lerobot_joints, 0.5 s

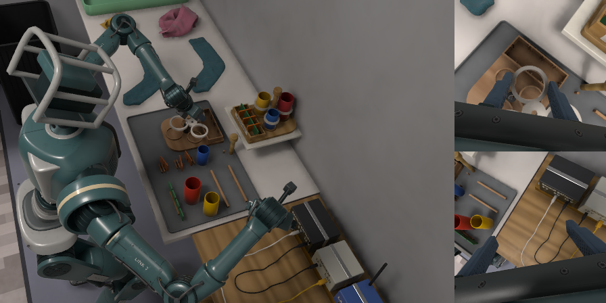R joints 63 61 -27 91 -92 101 -20, 506 -365 279, 35 36 -86, 70 -71 -1, 110. L joints 105 42 -115 117 -121 79 107, 498 204 121, 51 24 -83, 43 -90 1, 57. Torso joints 337. Base. Camera 28 -872 1369, 32 54 -78, 92 -38 11
{"right_j1.pos": 62.9, "right_j2.pos": 60.6, "right_j3.pos": -26.5, "right_j4.pos": 91.4, "right_j5.pos": -91.7, "right_j6.pos": 101.0, "right_j7.pos": -20.3, "right_grip.pos": 100, "left_j1.pos": 104.6, "left_j2.pos": 41.6, "left_j3.pos": -114.7, "left_j4.pos": 117.0, "left_j5.pos": -121.1, "left_j6.pos": 79.2, "left_j7.pos": 107.2, "left_grip.pos": 52, "t1.pos": 337.2, "forward.pos": 0.0, "left.pos": 0.0, "turn_left.pos": 0.0}

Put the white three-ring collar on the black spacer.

{"right_j1.pos": 62.9, "right_j2.pos": 60.6, "right_j3.pos": -26.5, "right_j4.pos": 91.4, "right_j5.pos": -91.7, "right_j6.pos": 101.0, "right_j7.pos": -20.3, "right_grip.pos": 100, "left_j1.pos": 102.4, "left_j2.pos": 45.9, "left_j3.pos": -115.6, "left_j4.pos": 117.5, "left_j5.pos": -122.3, "left_j6.pos": 84.0, "left_j7.pos": 116.2, "left_grip.pos": 46, "t1.pos": 337.2, "forward.pos": -0.1, "left.pos": 0.0, "turn_left.pos": 0.0}
